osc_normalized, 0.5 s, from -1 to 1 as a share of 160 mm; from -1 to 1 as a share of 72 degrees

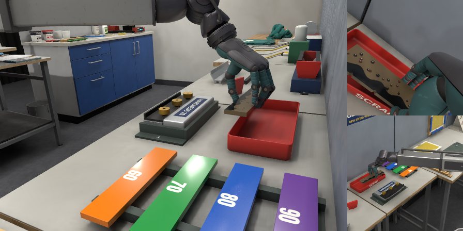R 886 -48 78, -1 0 -100, 84 -55 -1, 40, tips 15 21 122, 21 76 123, 4 75 123, -12 75 119, -28 72 107. Base. Camera 686 -621 262, 5 94 -35, 100 -7 -4

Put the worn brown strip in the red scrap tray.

[0.190, -0.074, -0.010, 0.001, 0.001, 0.031, 0.46, 0.000, 0.000, 0.000, 0.000, 0.000, 0.000, 0.000, 0.000, 0.000, 0.000, 0.000, 0.000, 0.000, 0.000, 0.000, 0.000, 0.000, 0.000]
